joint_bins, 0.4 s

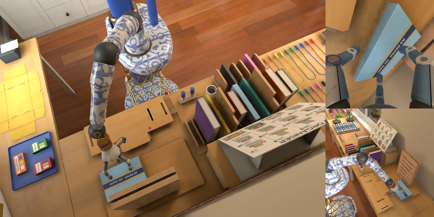R joints 31 60 -10 78 65 29 -90, 635 -334 48, 54 0 -84, 84 0 54, 99, tips 0 -58 147, 50 29 147, -50 29 147. Torso joints 518. Base. Camera 929 -125 1129, -42 9 -90, 39 92 -9

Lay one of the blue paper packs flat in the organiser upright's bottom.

125 130 124 121 124 132 137 179 128 128 128 128 128 128 128 128 128 128 128 128 128
